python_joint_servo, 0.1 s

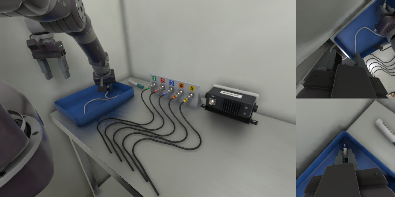R joints -39 72 20 43 21 13 -28, 547 235 27, 36 40 -84, 75 -67 0, 17. L joints 11 17 14 131 0 18 25, 335 243 172, 1 0 -100, 59 -81 0, 60. Torso joints 800. Base. Camera 91 -386 373, 68 54 -50, 59 -81 -6
right.servo_j([-0.689, 1.253, 0.351, 0.754, 0.362, 0.230, -0.483])
right.gripper.move(0.017)
left.servo_j([0.191, 0.302, 0.245, 2.279, -0.006, 0.307, 0.443])
left.gripper.move(0.060)
torso.move(0.800)
base.move(0.000, 0.000, 0.000)

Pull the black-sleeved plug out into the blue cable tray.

right.servo_j([-0.687, 1.250, 0.357, 0.752, 0.371, 0.227, -0.492])
right.gripper.move(0.000)
left.servo_j([0.189, 0.301, 0.243, 2.279, -0.006, 0.311, 0.443])
